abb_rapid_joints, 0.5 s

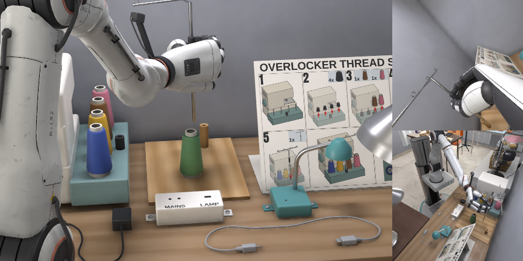R joints 1 15 118 40 -45 74, 803 -56 286, 93 31 -17, 32 -95 1, 10, tips 21 51 176, 34 82 178, 9 83 177, -14 60 80, -31 60 72. Torso joints 470. Base. Camera -580 -394 746, 88 21 -43, 23 -97 -1
MoveAbsJ [1.5,14.7,117.9,40.1,-44.5,74.4], vmax, fine, tool0;
g_MoveTo 10.2;
Set_thumb [21.2,50.7,175.9];
Set_index [33.7,81.7,177.5];
Set_middle [8.8,82.7,177.2];
Set_ring [-14.2,59.9,79.6];
Set_little [-31.2,59.5,72.4];
Set_torso [469.9];
Set_base [0.0,0.0,0.0];

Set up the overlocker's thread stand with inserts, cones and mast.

MoveAbsJ [10.5,11.8,121.7,-9.5,-44.0,110.0], vmax, fine, tool0;
g_MoveTo 0.0;
Set_thumb [22.7,67.9,170.6];
Set_index [32.1,73.8,175.1];
Set_middle [8.3,74.7,173.6];
Set_ring [-14.3,60.3,79.1];
Set_little [-30.7,59.5,72.4];
Set_base [-0.1,0.1,0.0];
